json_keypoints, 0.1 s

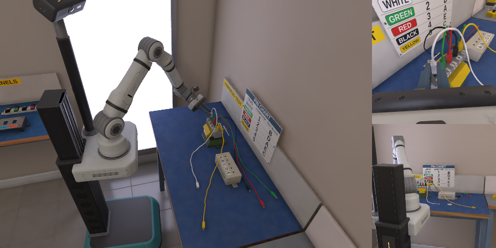R 597 175 157, 70 -60 -40, -64 -76 2, 10. Base. Camera 274 -946 1047, 12 75 -64, 99 -15 2
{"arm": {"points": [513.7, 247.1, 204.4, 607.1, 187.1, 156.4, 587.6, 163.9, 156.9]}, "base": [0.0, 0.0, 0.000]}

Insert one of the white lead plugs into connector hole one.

{"arm": {"points": [513.2, 247.9, 195.2, 603.2, 183.8, 147.2, 590.3, 168.6, 147.6]}, "base": [-0.2, 0.0, 0.000]}
